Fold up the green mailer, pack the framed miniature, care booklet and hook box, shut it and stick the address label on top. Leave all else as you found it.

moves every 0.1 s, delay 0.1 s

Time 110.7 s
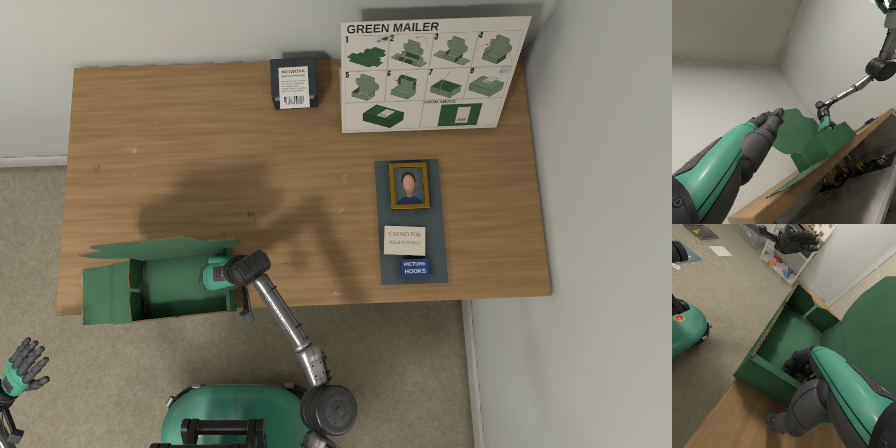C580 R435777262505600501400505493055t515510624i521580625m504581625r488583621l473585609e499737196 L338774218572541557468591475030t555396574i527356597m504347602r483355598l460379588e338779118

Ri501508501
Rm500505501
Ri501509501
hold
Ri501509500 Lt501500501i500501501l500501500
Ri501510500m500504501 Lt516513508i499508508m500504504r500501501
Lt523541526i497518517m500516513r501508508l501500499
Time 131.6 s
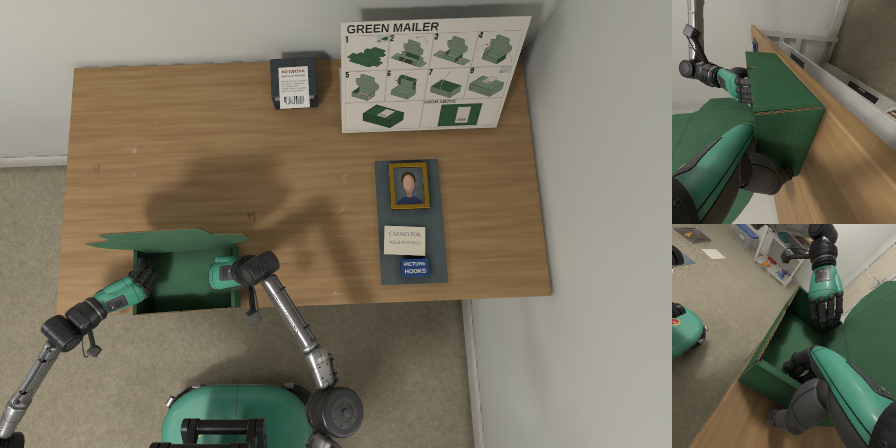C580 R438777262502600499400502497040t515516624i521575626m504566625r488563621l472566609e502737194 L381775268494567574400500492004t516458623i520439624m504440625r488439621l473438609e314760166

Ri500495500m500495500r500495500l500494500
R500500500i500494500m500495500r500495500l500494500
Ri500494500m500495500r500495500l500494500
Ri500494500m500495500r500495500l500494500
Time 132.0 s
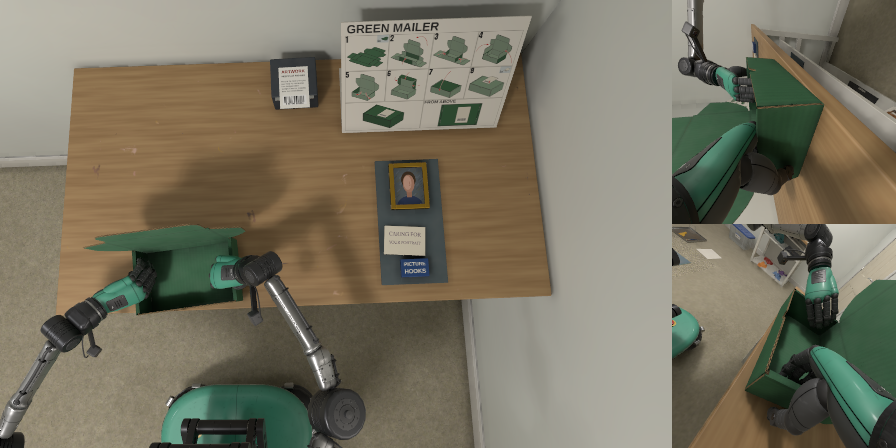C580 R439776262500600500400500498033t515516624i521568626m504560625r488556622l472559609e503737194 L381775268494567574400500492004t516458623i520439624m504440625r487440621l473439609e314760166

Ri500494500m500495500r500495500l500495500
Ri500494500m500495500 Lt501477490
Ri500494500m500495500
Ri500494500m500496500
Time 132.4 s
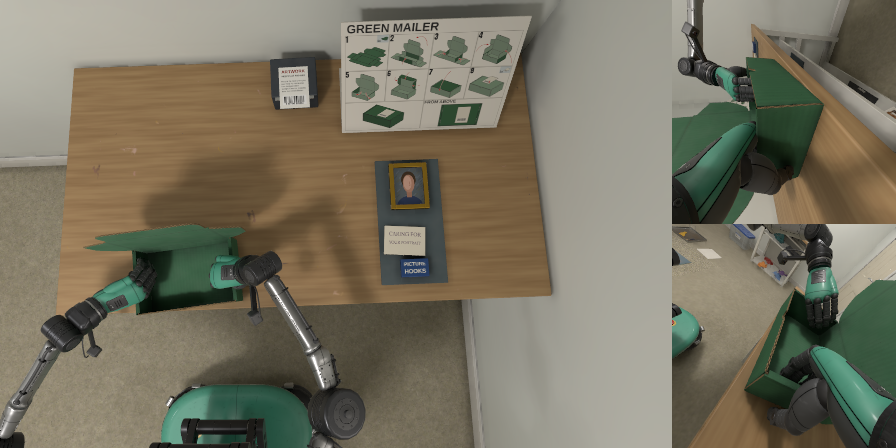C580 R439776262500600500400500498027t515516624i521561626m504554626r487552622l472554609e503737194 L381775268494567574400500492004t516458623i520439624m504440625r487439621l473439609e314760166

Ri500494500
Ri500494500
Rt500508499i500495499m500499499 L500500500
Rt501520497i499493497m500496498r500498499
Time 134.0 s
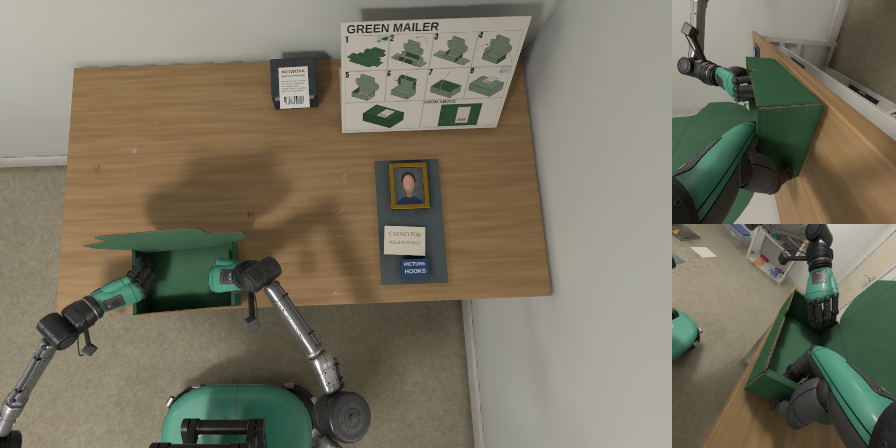C580 R439773259500600500400500503004t516527624i522546624m506547626r488550621l473551610e505737192 L381773269498567574400500498004t515458623i521439624m504440625r487439621l473439609e314759167

R500498491500506500500t503528490m499490494 L500498502500505499500
R500499496 L500499501
hold
L500500500500500500500
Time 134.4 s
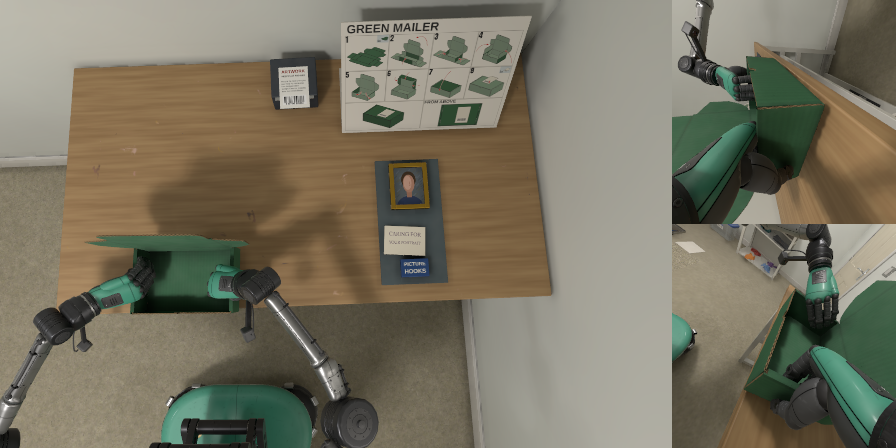C580 R438773256500600500400500509004t516527624i522546624m506547626r488550621l473551610e509737189 L382772269503567574400500503004t515458623i521439624m504439625r487439621l473439609e313758169

hold
B502498500
B507494501
L500500500 B513488501
Lt499479490i500511496r500502500 B519483502
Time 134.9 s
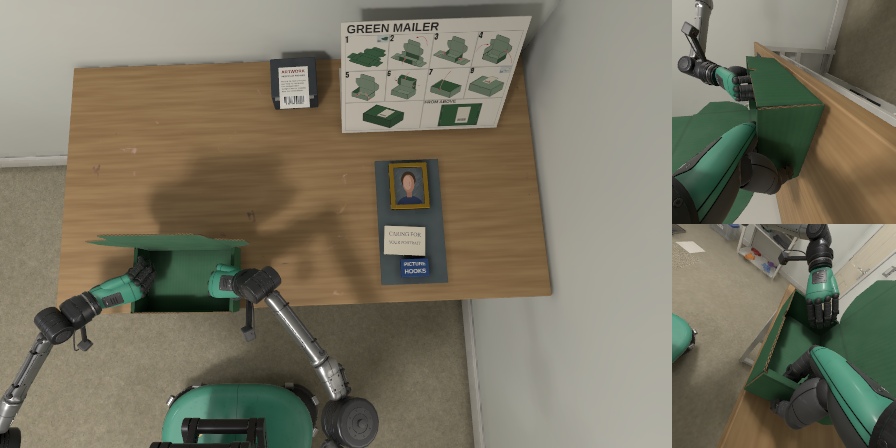C580 R439773257501600500400501509004t516527624i522546624m506547626r488550621l473551610e510737191 L382772270503567574400500504004t515458623i521439624m504439625r487439621l473439609e314758170

B525478502
B529475502
Lm500510495r501504499 B533471503
Rm499489493 B535469504
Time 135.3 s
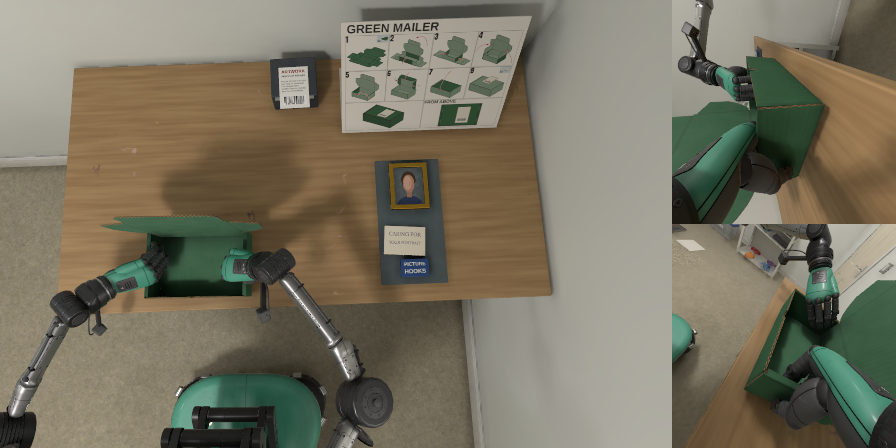C580 R447773267501600500400501509004t516527624i522546624m506547626r488550621l473551610e518738201 L391773280502567574400500503004t515458623i521439624m504439625r487439622l473439609e323758179

B537467503
B538466503
B539466503
Rm501490494l502498499 B537468503
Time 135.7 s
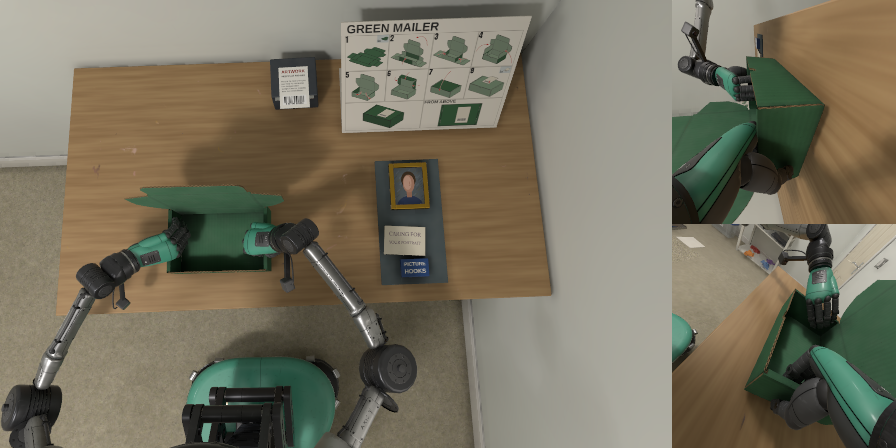C580 R459773283501600500400501508004t516527624i522546624m504547625r488550621l473551610e531738217 L403773295502567574400500502004t515458623i521439624m503440624r488439622l473439609e336758194

B535470503
B531472503
B527476503
Rt503528490m499489493l500499499 B522480502
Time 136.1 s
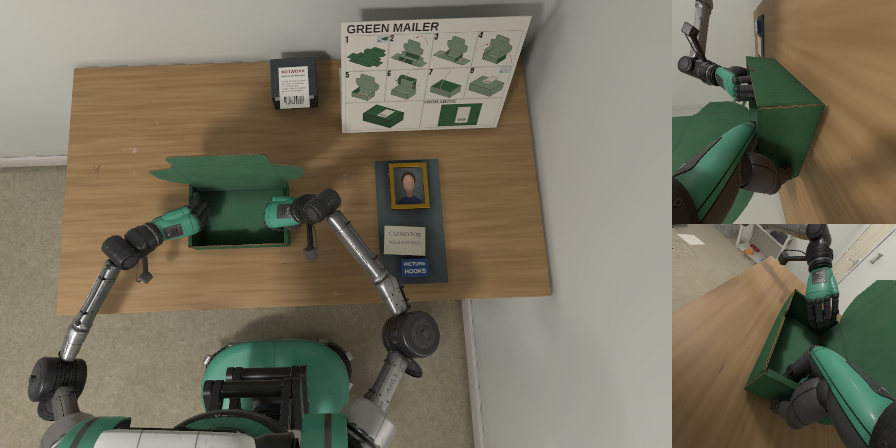C580 R471773299500600500400500507004t516528624i522546624m506548625r488550621l473551609e543738233 L414773310501567574400500501004t515458623i521439624m503440624r488439622l473439609e348758208

B517485501
B510491501
hold
hold
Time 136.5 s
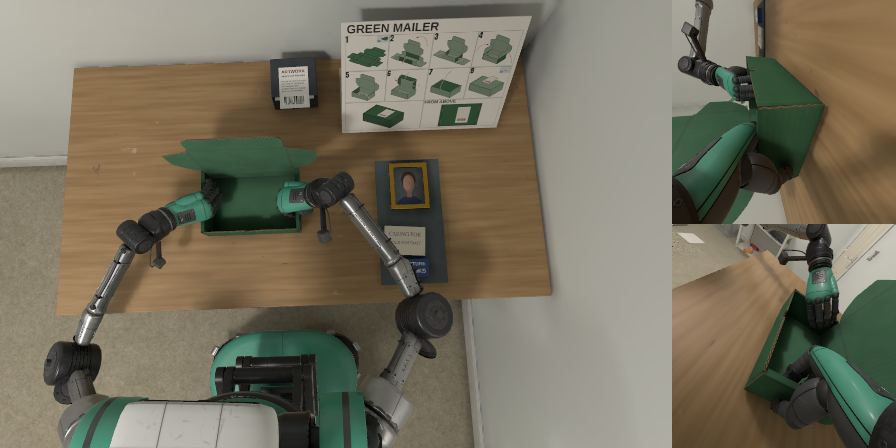C580 R477773306500600500400500506004t516528624i522546624m506548625r488550622l473551609e549738241 L420773318500567574400500501004t515458623i521439624m503440624r488439622l473439609e354758215

hold
hold
hold
hold
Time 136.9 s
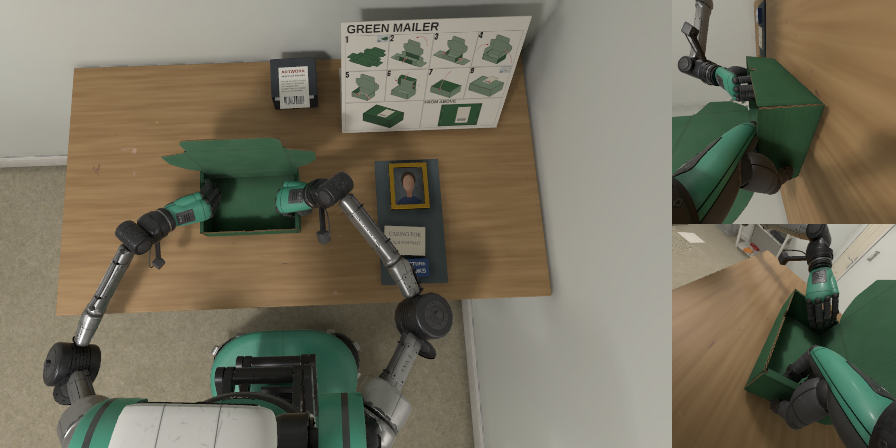C580 R476773306501600500400501506004t516528624i522546624m506548625r488550622l473552609e549737241 L419773317501567574400500501004t515458623i521439624m503440624r488439622l473439609e354758215

hold
hold
R500503500500500500500 L500503500
R500507500 L500507500
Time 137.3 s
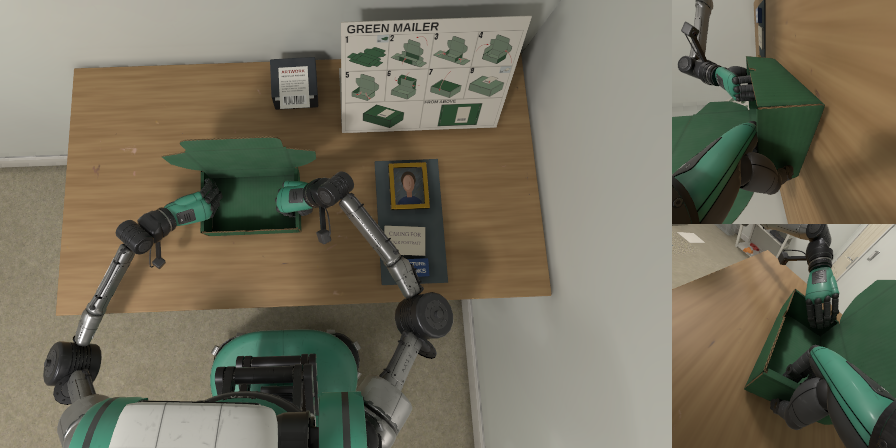C580 R476773306501600500400500506004t516528624i522546624m506548625r488550622l473552609e549738241 L419773317501567574400500501004t515458623i521439624m503440624r488439622l473439609e354758215

R500509500 L500509499
R500508499t504528490m500488493l502499500 L500508499
R500505499
hold
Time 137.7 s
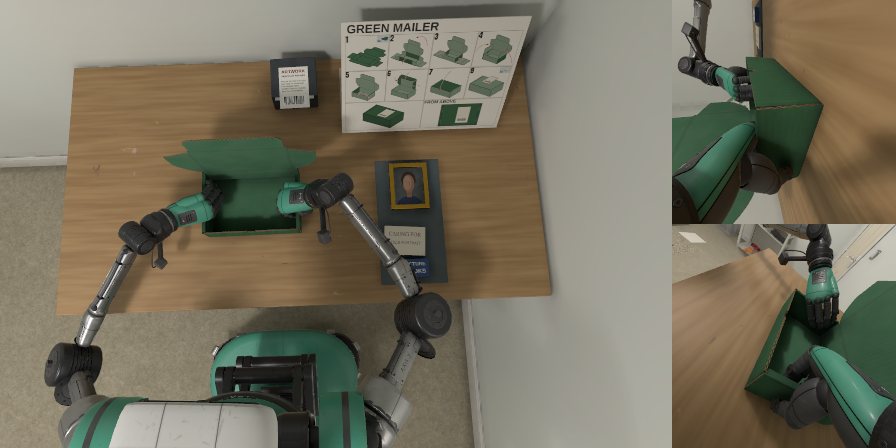C580 R476776306500600500400500506004t516528624i522546624m505548625r488550622l473552609e549739241 L419776317500567574400500500004t515458623i521439624m503440624r488439622l473439609e354759214

Rm502490494l500499500
hold
Rt504525492i498492496m502491495l499500500
Rt503516496i500504501m502495497r501497499
Rt501495502i503533504m500517503r499507502l498504501
Rt504458497i502565496m498545501r495539502l493523502
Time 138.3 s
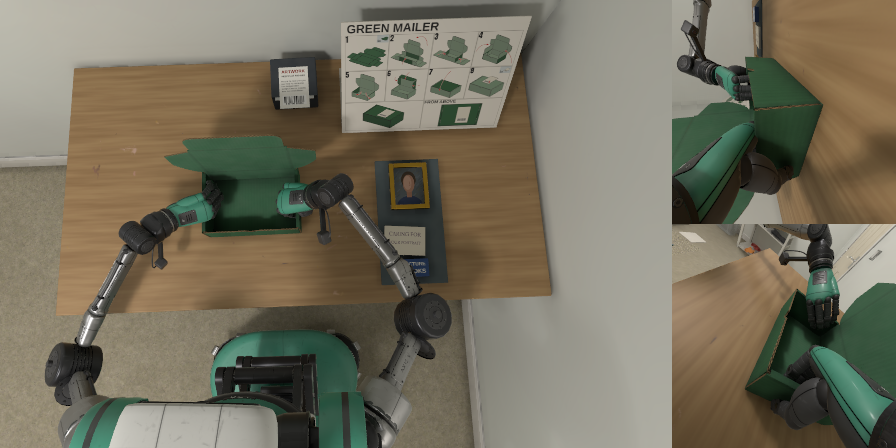C580 R476776306501600500400501506005t515527624i521546624m502548625r488550622l473552610e549739241 L419776317500568574400500500004t515458623i521439624m503440624r488439622l473439609e355759214

Rt500441487i502576483m500571490r495565493l492552492
Rt499446481i498553480m499567482r498566484l497563477
Rt496473485m502539484r502541484l503547476 Lt498479490m501510495r500503499
Rt499490492i498508494m503513492r505517490l504524481
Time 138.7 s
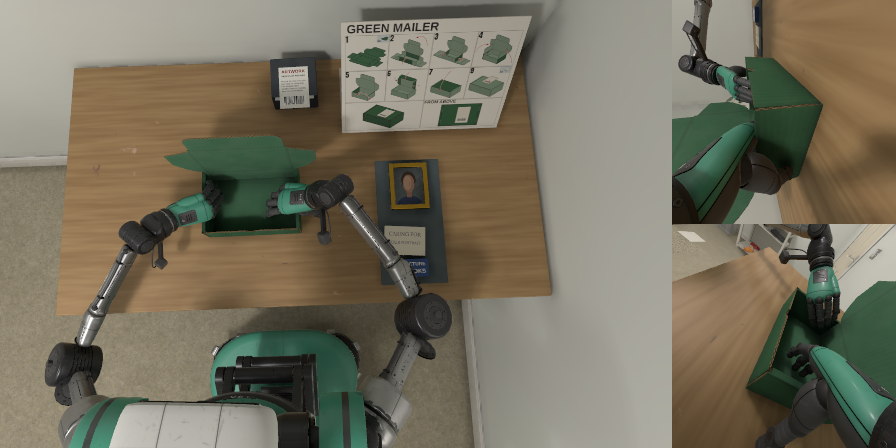C580 R477777306501600500400501506096t516475616i523622613m501613620r483609618l465600605e549739241 L419776317500568573400500500004t515458623i521439624m503440624r488440622l473439609e354759214

R500499500t500496496m503506495r504508494l503508491
R500498500r502506495l501504495 L500501500t499484494i499509497m501507497r500502499
R500490498i500500499 Lt499495498i500503499m500503499r500501500
R500479496t500503503i500495504m500496503r500496503l501496504 Lt500501500i500499500m500499500r500499500l500499500
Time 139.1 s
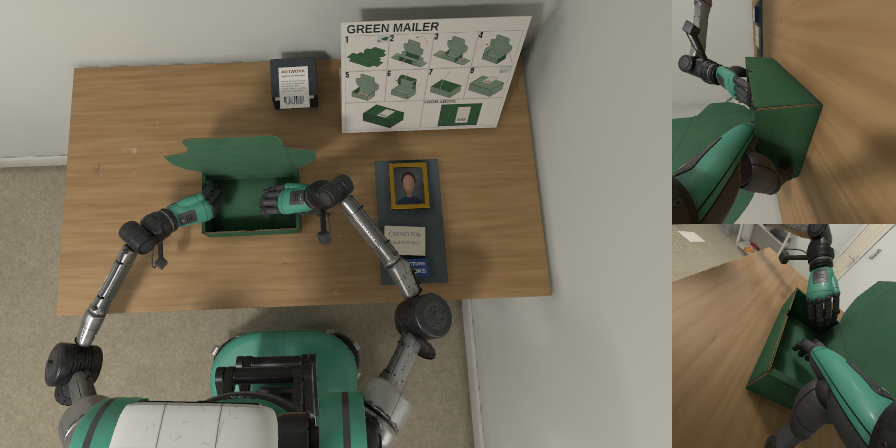C580 R476777306500600500400500506096t515464607i521630608m504630609r488629606l470623586e549739241 L419776317500568573400500500004t515459623i521439624m504440624r487440622l473439609e354759214

R501467493t500509508i500489509m500490509r500489509l502490510 Lt500501500r500498500l500498500
R503460492t500512510i500488510m500488510r500488510l502489511 L500500500t500501500i500498500m500498500r500498500l500497500
R509461494t500511508i500488509m500488509r500489508l500495504 L500492498t500502500i500498500m500498500r500497500l500497500
R518466498501499500500t500508505m500494504r500495504l500499501 L500481497t500508500i500493501m500494500r500494500l500494500
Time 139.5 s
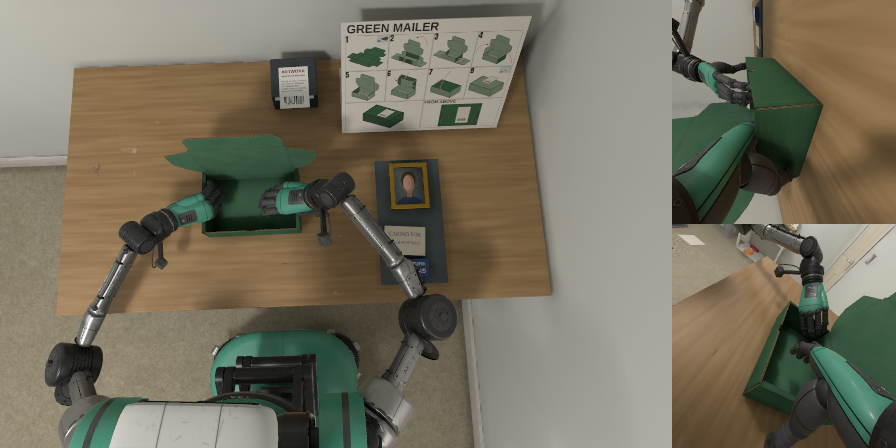C580 R477764303501600500400500506096t515471613i521621615m504622616r487621613l472613596e551735241 L419776317500568574400500500008t515461624i521438624m504438625r487438622l473437609e354759214

R532475504502498500500i500496502m500496502r500496502 L500467495t500515500i500490501m500492500r500492500l500492500
R544484509503498500500t500499500i500497501e517488491 L499459493499500499500t500513500i500491501m500494500
R555492514503498500500t500503500i500493502m500495501 L493457491495501496500i500496501m500497501l499496500
R561496516504498500500t500497499i500501500m500499501 L487462489490501492500
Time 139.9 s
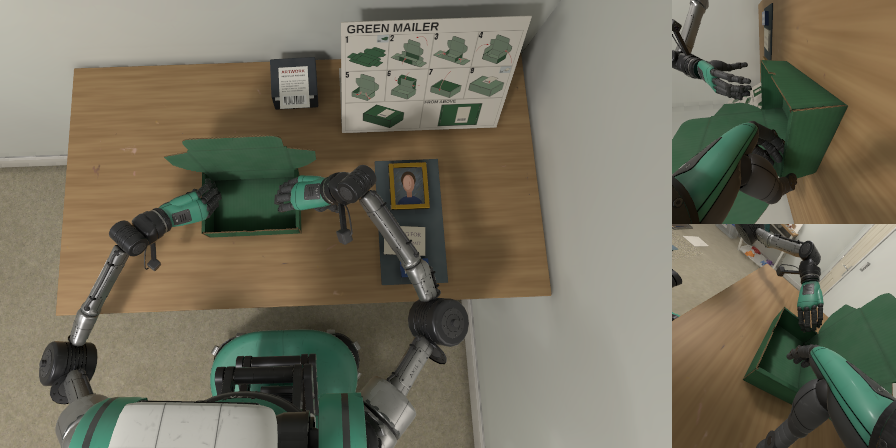C580 R489753305500600503400500504096t515479618i521613620m504615620r488615617l472612597e556730239 L419764315501567574400501500029t515473624i521428625m504431625r487430622l473429609e352756216

R563498517504498500500t500502501i500501500m500501500 L477468488485501487500i500502500
R564499517504497500500t500508503i500498501m500499501 L470473486480501482500t500501501i500503500
R563499517504497499500t500502500i500501499m500501500 L465476485477502479500
R560501516504498499500 L464478485475502478500
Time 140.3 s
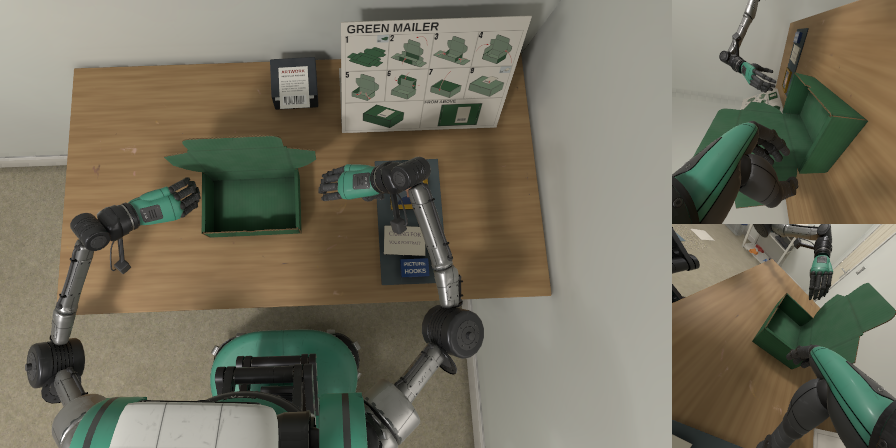C580 R516752312499600509400499501096t515481619i521612621m504614621r488615617l472612597e562728234 L411750310515579559402518500032t515476624i521429625m504430626r487429622l472428609e348750216

R553506514504498499500e500492503 L463479486474502478500
R546512513503498499500e497493504 L465481487475501478500
R536519510503499499500e497498504 L470484491476498478500
R529525508502499499500e496501504 L476489497476495480500
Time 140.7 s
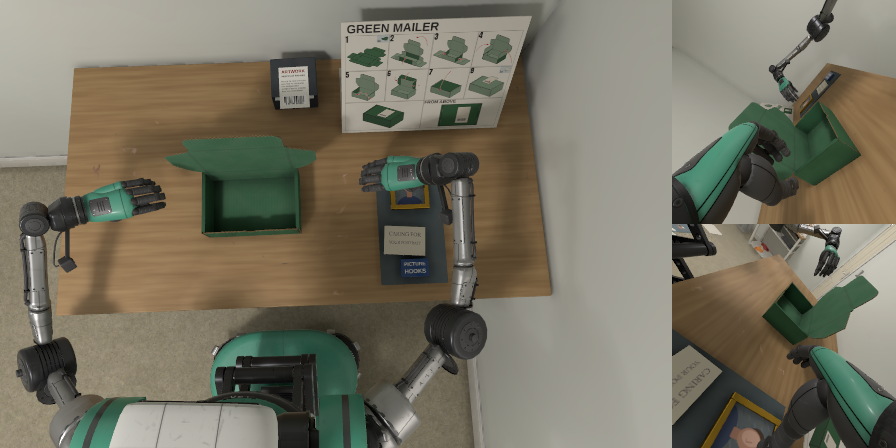C580 R539754318499599515400499497096t515480618i521614619m504615621r488615617l472612597e562725235 L397742303542586529412547490032t515477625i521430625m504430626r487429622l472428609e346747216

R524529507502499499500e494503505 L484493505477491482500
R521528506 L492496511478488483500
R513518503 L497499515478485484500
L500501517478484485500
